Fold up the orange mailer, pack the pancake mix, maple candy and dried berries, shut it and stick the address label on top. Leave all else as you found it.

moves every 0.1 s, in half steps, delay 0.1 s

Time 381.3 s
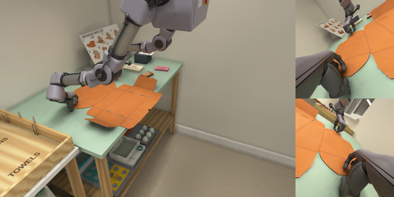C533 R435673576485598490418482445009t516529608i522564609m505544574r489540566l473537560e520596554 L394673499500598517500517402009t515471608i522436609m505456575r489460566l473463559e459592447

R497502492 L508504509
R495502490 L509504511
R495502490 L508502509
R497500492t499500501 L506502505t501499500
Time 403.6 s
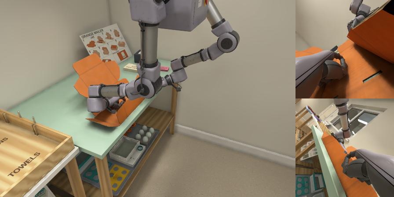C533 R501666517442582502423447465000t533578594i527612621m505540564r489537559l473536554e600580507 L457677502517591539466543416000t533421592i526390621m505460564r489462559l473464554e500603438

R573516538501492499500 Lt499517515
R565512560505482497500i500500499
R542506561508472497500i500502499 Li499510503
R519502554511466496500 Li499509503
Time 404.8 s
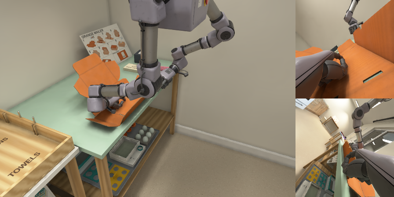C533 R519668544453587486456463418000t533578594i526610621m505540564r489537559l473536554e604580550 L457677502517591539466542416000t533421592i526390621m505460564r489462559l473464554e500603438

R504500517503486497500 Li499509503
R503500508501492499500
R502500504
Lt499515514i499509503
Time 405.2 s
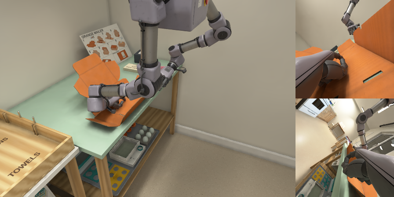C533 R520669548456588483464466413000t533578594i526610621m505540564r489537559l473536554e602581553 L457677502517591539466542416000t533421592i526390621m505460564r489462559l473464554e500603438

hold
hold
R484490515500498500500
R466482529500494500500 Lt499514514i499508503
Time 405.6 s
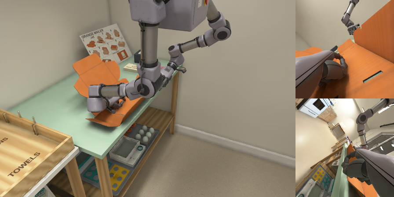C533 R519668549456588483464466413000t533578594i526610621m505540564r489537559l473536554e602581554 L457677502517591539466542416000t532421591i526390621m505460564r489462559l473464554e500603438

R454478537
R455480532
R456486528
R455492521 Lt499514513i499509503
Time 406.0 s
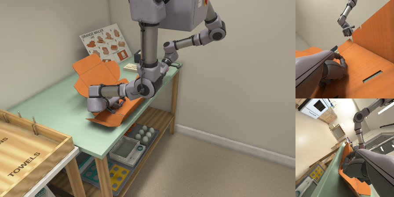C533 R510664556457588482466466412000t533578594i526610621m505540564r489537559l473536554e596583559 L456678502517591539466542416000t532421591i526390621m505460564r489462559l473464554e500603438

R450496512
R443498501
R444498485
R451496468 Lt499513514
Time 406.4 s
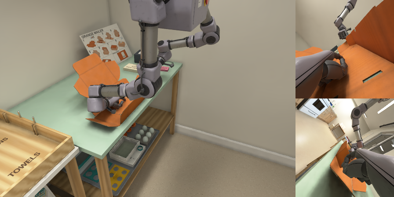C533 R498663556457588482466466412000t533578594i526610621m505540564r489537559l473536554e588590556 L456678502517590539466543416000t532421591i526390621m505460564r489462559l473464554e500603438

R465492453i500501500
R478492440
R495494437 Lt498513513
R503498439
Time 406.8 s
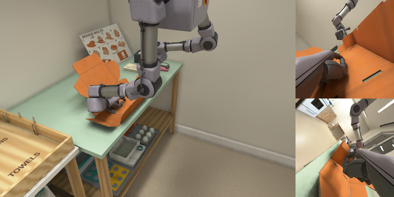C533 R493662545457588482466466412000t533578594i526609622m505540564r489537559l473536554e585594544 L456678502517590539466543416000t532420591i526390621m505460564r489462559l473464554e500603438

R512506444i500502499
R518512449
R523516456 Lt499513513
R523518465
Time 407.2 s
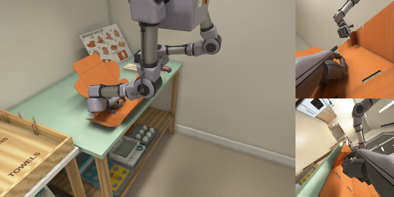C533 R496663535456588482466466412000t533578594i526610621m505540564r489537559l473536554e587594533 L457678502517590539466543416000t532420591i526390621m505460564r489462559l473464554e500603438

R517514478
R505504497 Li499510503
R490482529
R482466556
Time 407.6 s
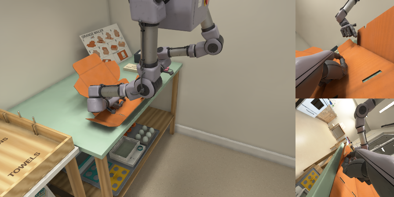C533 R498664534457588482466466413000t533578594i527611621m505540564r489537559l473536554e588593532 L457678502517590539466543416000t532420591i526390621m505460564r489462559l473464554e500603438

R488464577
R497478585i500499500
R487496590
R470514588
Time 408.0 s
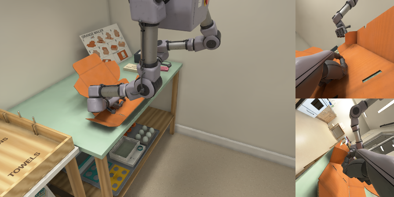C533 R495659551457588482466466412000t533578594i526610621m505540564r489537559l473536554e588591552 L457678502517590539466543416000t532420591i526390621m505460564r489462559l473464554e500603438

R457516585
R451514585
R446508583
R443506580
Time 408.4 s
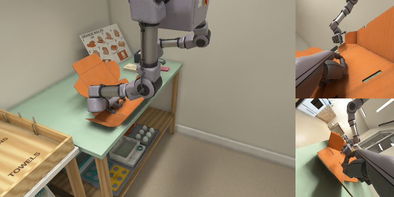C533 R485662569456588482466465413000t533578594i526610621m505540564r489537559l473536554e574594563 L457678502517590539466543416000t532420591i526390621m505460564r489462559l473464554e500603438

R440508577 Lt499513512
R436516572
R427528561 Lt499512512
R427538540
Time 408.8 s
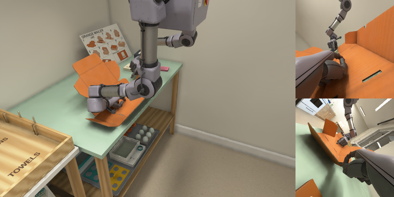C533 R471665584456588482466465413000t533578594i526610621m505540564r489537559l473536554e553595571 L457678502517590539466543416000t532420590i526390621m505460564r489462559l473464554e500603438

R440530489
R459516450
R497494446
R529476470 Li499511503
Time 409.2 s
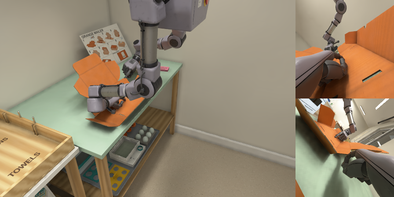C533 R462668578457588482466465412000t533578594i526610621m505540564r489537559l473536554e545597566 L456678502517590539466543416000t532420590i527389621m505460564r489462559l473464554e500603438

R547472483
R544478477 Lt499512513
R538482467
R533484457
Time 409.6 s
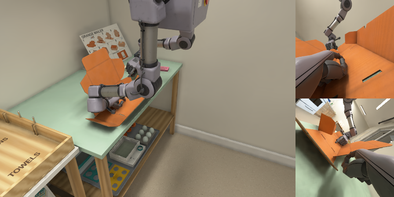C533 R471663574457589483466466412000t533578594i526609621m505540564r489537559l473536554e558597564 L456678502517590539466543416000t532420591i526390621m505460564r489462559l473464554e500603438

R522484448i500501500
R505486443
R482490444
R470494449i500502500
